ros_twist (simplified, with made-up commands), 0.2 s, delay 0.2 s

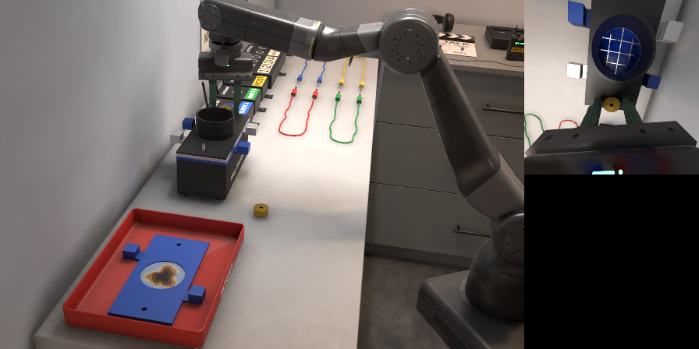R 481 479 968, 0 -1 -100, 30 96 0, 37. Base. Camera -682 848 1483, 81 -32 -48, -35 -94 5

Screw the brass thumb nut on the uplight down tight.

twist: {linear: {x: 0.003, y: 0.000, z: 0.000}, angular: {x: 0.00, y: 0.00, z: 2.06}}
gripper: {position: 0.037}
cmd_vel: {linear: {x: 0.000, y: 0.000}, angular: {z: 0.00}}
